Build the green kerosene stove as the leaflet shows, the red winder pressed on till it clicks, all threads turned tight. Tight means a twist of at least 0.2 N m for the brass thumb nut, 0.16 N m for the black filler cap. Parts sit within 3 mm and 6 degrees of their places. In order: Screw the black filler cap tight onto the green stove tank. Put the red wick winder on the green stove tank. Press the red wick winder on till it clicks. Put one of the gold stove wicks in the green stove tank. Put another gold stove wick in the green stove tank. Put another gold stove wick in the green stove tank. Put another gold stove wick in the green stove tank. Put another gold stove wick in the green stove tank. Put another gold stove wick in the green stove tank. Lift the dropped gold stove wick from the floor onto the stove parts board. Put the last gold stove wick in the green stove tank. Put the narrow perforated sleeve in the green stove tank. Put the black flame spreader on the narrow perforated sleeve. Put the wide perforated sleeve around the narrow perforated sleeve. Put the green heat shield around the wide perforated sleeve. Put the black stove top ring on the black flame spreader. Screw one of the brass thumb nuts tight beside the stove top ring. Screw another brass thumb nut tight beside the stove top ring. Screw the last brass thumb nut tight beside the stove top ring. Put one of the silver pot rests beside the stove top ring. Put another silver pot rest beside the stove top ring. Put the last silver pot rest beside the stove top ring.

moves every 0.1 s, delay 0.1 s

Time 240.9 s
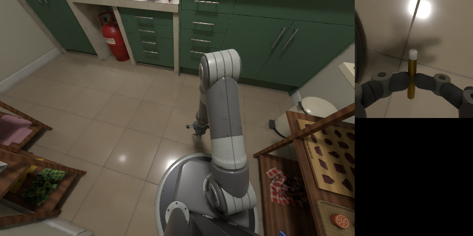C557 R539711353500600503495497600004t500483658i530602674m500510660r470594676e526548322

R466463496499476500500e468476462
R461467496499473500500e474479463
R456472495499470499500
R453476495499467499500
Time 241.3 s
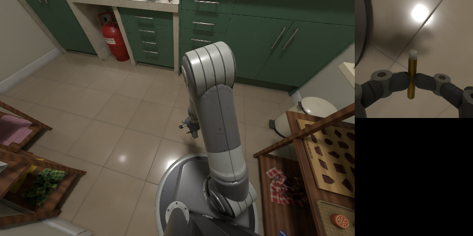C557 R524698351499600502462498593004t500483658i530602674m500510660r470594676e517540310

R453478495500467500500
R452478495500467501500
R451478496500466501500
R453479496499467500500
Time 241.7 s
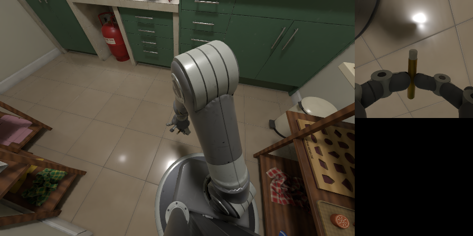C557 R503688349498600502421497562004t500483658i530602674m500510660r470594676e512535298

R461483496500473500500
R471488497500481501500
R485493498500490501500
hold
